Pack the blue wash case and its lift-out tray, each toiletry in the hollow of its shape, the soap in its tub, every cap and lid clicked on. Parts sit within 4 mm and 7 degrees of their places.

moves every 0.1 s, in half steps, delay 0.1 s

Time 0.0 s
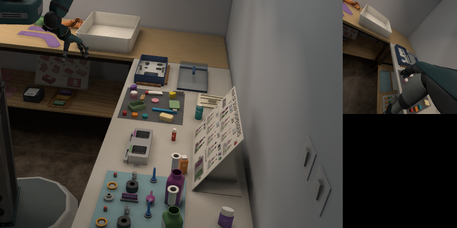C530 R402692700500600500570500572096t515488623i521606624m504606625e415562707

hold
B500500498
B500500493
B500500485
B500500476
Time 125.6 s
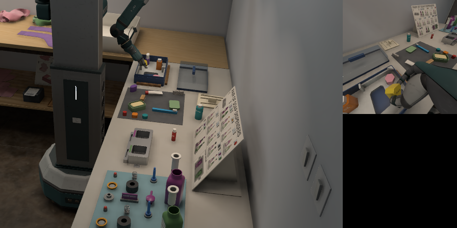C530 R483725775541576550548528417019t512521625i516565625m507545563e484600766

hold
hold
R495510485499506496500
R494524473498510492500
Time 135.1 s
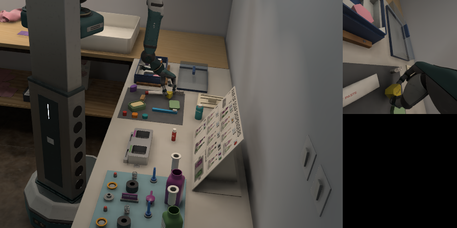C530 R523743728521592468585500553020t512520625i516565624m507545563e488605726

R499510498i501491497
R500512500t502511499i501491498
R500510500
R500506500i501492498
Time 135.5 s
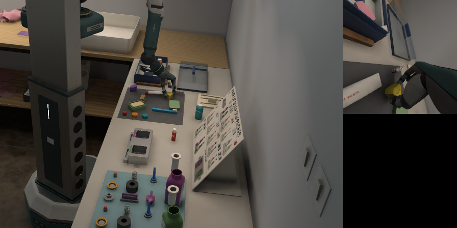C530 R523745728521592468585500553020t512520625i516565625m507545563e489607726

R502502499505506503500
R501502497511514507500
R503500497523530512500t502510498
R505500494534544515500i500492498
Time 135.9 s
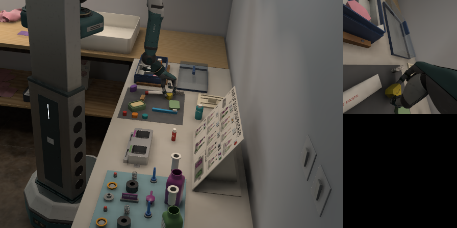C530 R523746728515595472588500547020t511521625i517565625m507545563e489607726

R504500492538552513500
R502500493535550510500
R503500495525534505500
R501502497511516501500
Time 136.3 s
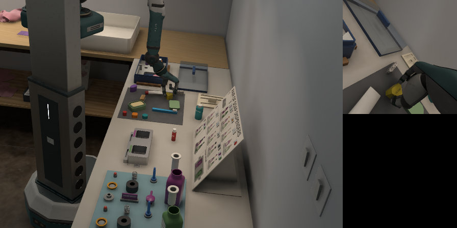C530 R523746728501600494599500513020t512521624i516566625m507545563e489605723

R498502501495492497500
R497500503479472494500
R497500505470458492500
R497498505469456493500
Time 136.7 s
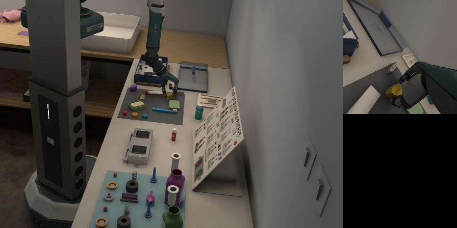C530 R523746728504599487597499523020t513521625i515566625m507545563e489605723

R499480504477468494500
R499460503488482495500
R499450503495492497500
R500452500
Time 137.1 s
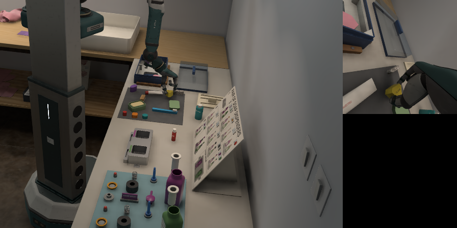C530 R523740728512596474591500542020t513521625i515566625m507545563e488602725

R502468499
R502486499
hold
hold
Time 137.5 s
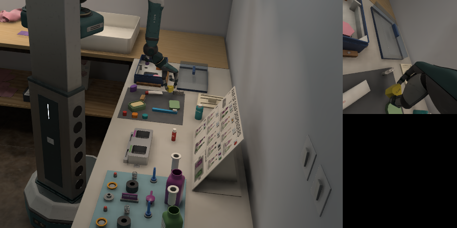C530 R523734728512596474590500543020t513521625i515566625m507545563e486595725

R492484509500498500500t500511498i502488496
R480468525501496502500t499512498i502485496
R458452553503488501500t499513498
R437448580503482501500t501513498i502486496
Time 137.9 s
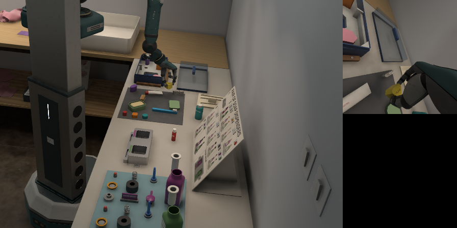C530 R520730732512596475589500545020t511520624i516565625m507545563e485591727

R423464597503476503500i502488496
R419486605503474503500
R418496607503472503500
R418500607504472505500
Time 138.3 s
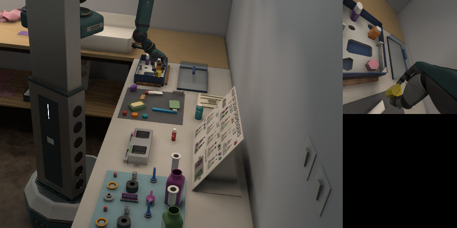C530 R504723752515597479580500560020t511520625i516564624m507545563e479583741

R419506603504472505500
R426516594503472503500
R445540572503480503500
R465560549503488501500
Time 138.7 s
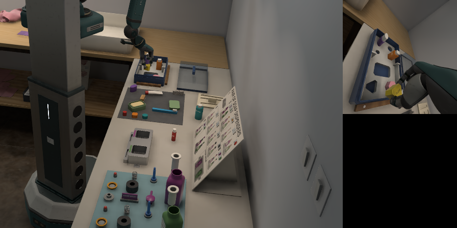C530 R489726771516597484566501575020t511520625i516564624m507545563e472584758

R480566525503494501500
R491560511
R497540503
R498520501
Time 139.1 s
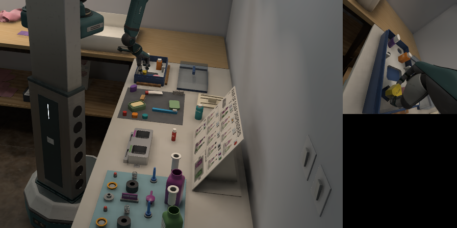C530 R485739776516598486563501577020t511520625i516564624m507545563e473598766

R498508501
R499502503500498500500
hold
R500498500500500500500
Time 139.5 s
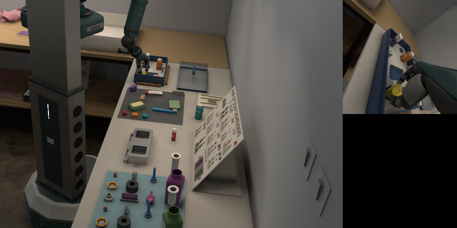C530 R485740776516598486563501578020t511520625i516564624m507545563e473601766

hold
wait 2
R502500499503504501500
R501500497507510502500
R499504498507510502500
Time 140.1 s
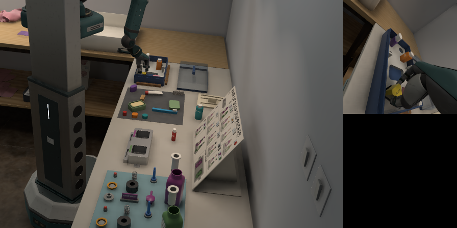C530 R485740776516598486564501577020t511520625i516564624m507545563e473600766

R500508500
R500510500
R500510500
R500510500
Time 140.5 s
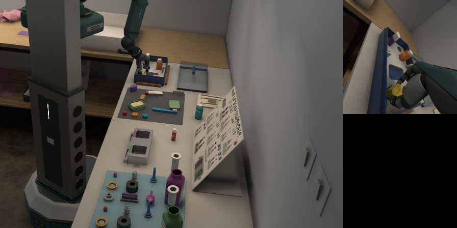C530 R485741776514598489567499574020t511520625i516564624m507545563e474602766

R500510500
R500512500
R500512500
R500508500
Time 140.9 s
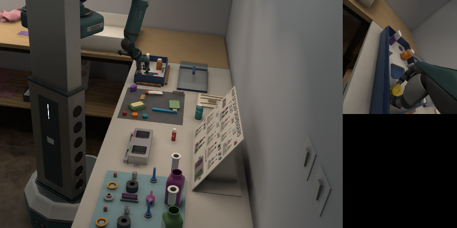C530 R485744776514598489567499574020t511520625i516564624m507545563e474605766

hold
R500500500
hold
hold
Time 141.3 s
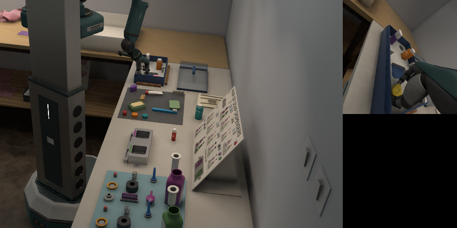C530 R485744776514598488567499574020t511520625i516564624m507545563e474605766

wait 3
Rt502508499i501493498
Rt500501500i500499500
Rt500498500i500502500
Rt500496500i500504500
Rt501494500i500508500m500499502
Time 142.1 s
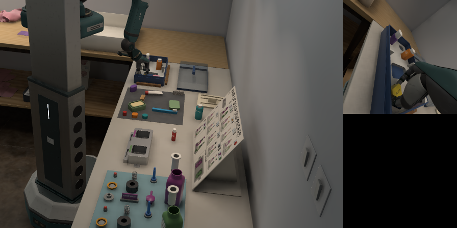C530 R485744776514598489567499574022t511518625i516566625m507545563e474605766

Rt503496500i499509501m500499506
Rt504498500
Rt505500499m499500506
Rt505501499i500502500m499500506
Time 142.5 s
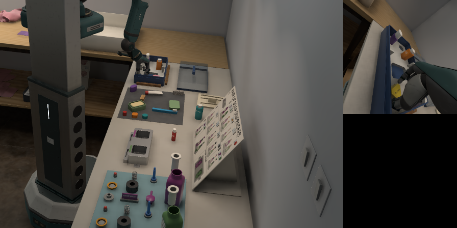C530 R485744776514598489567499574030t513514625i515575625m507543568e474605766

Ri500502500
Rt502501500m500500503
hold
Rt500502501
R500498500t499505500i500495499
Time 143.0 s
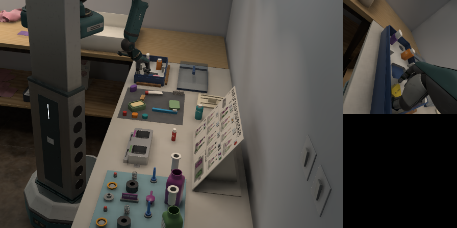C530 R485744776514598489567499574030t517515624i515577626m506543574e474605766

R500490500t499510499i501490498m500500497
R500478500t499501500i500501500m500500501
R500460500i500504501m500500501
R500454500t499496501
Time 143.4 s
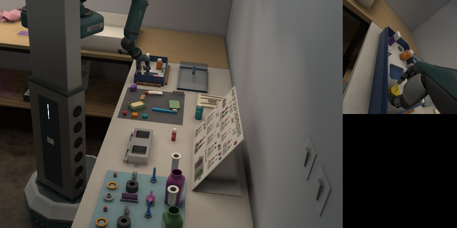C530 R485741776514598489567499574023t516520624i516573625m506543573e474603766

R497460499
R500472500
R500486500
R500496500
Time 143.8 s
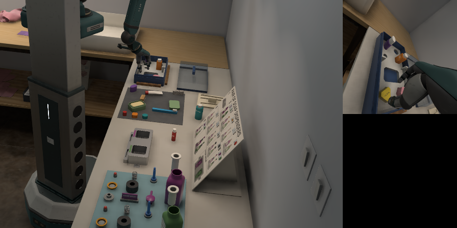C530 R485733776514598489567499574028t515517625i515576626m506543574e472594765

hold
hold
R507486489502504499500
R520470475502512499500
R542468447503524501500
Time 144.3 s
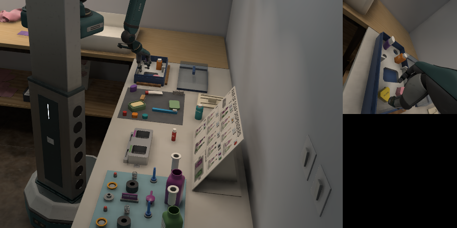C530 R486732775514598489568499573028t515517625i515576626m506543574e472593764

R565476419503534503500t500496500i499504500
R578486400503542503500
R583496395505544503500t500497500i500503500
R585500390505542503500
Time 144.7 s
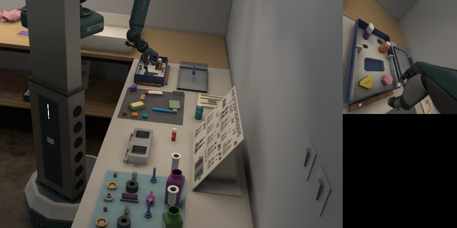C530 R498727760510599489583498556031t515515625i515579626m506543574e478587750

R587500387505540503500
R585498388505540503500
R585500388504538501500
R585500388504536501500
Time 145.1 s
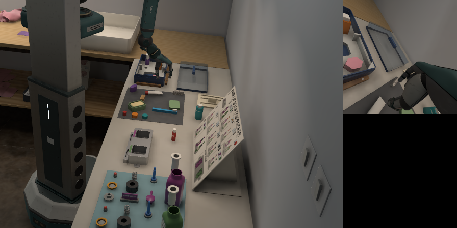C530 R515727738504599491596499528033t515514625i515580626m506543574e483586731

R584500386504534501500
R583498389504532501500
R583500389504530501500
R583500389504528499500
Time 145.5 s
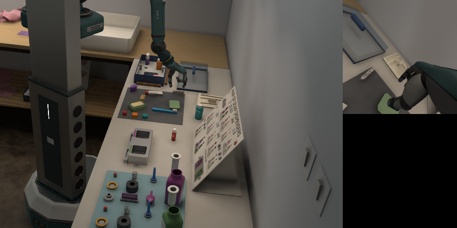C530 R533727716501600494600499503033t515514625i515580626m506543574e484588715

R581500389504528499500
R578500392504526499500
R570498403504522499500
R554498425504516499500
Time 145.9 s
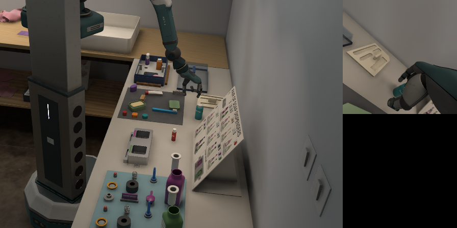C530 R550727693500600498598500482033t515514625i515580626m506543574e485595702

R535500451502510499500
R517500474
hold
R499500498499500498500
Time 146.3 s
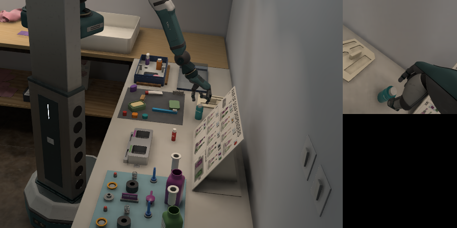C530 R559727682500600500597501474033t515514625i515580626m506543574e485600697

hold
hold
hold
hold
R499508498
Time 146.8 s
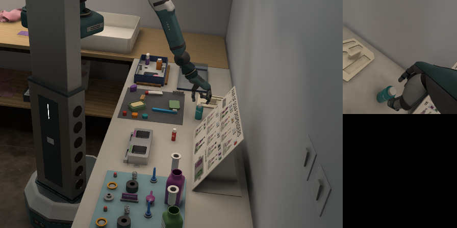C530 R559727682500600500597500474033t515514625i515580626m506543574e485600697

R499520498
R502534499
R502544499t500506500i500495500
R500538500
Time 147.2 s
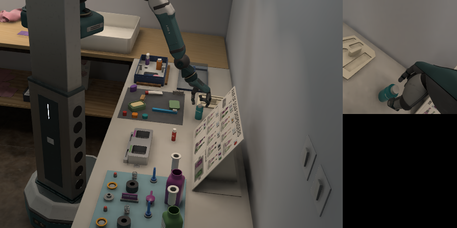C530 R559732681500600500597500474033t515514625i515580626m506543574e486603697

R498524501t500506500i500495500
R500512500t500505500i500494500
R500504500t500505500i500494500
Rt500505500i500494500
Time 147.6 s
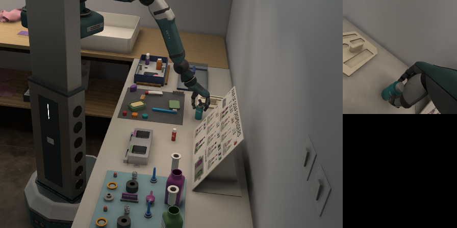C530 R559737681500600500597500474022t515521625i515573626m506543574e486609697

Rt500505500i500494500
Rt500504499i500495499
Rt501508498i501491498m500500497
Rt501513496i501486496
Rt501514497m500500497
Rt501515497i502486497m500500497
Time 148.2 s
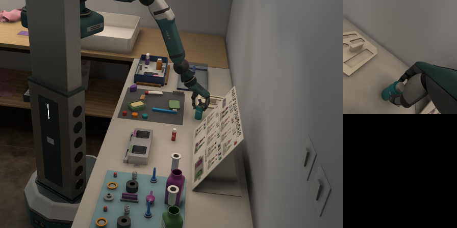C530 R559737681500600500597500474018t515523624i515569626m506543572e486609697

Rm500500497
R500498500m500500497
R500488500
R500474500m500500497
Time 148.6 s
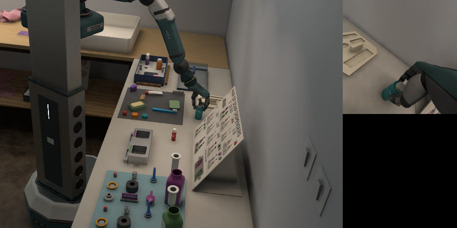C530 R559737681500600500597500474018t515524624i516570626m506543569e486609697

R500456500
R500446500
R500456500i501485496m500500497
R500476500
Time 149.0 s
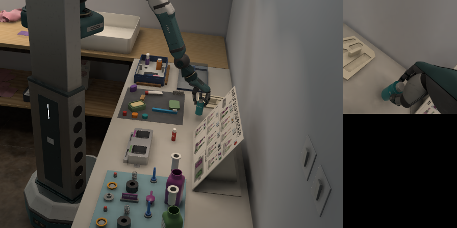C530 R559729681501600500597499474018t515524624i516570626m506543566e485601697

R500490500
Rm500501499
hold
hold
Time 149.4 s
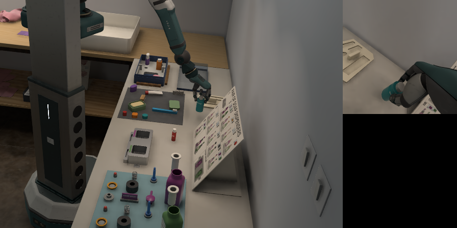C530 R559726681500600500597500474018t515524625i515569626m506544563e485599697

R497486509500498500500
R491468524500496500500
R480438557500490500500
R470420591500484500500
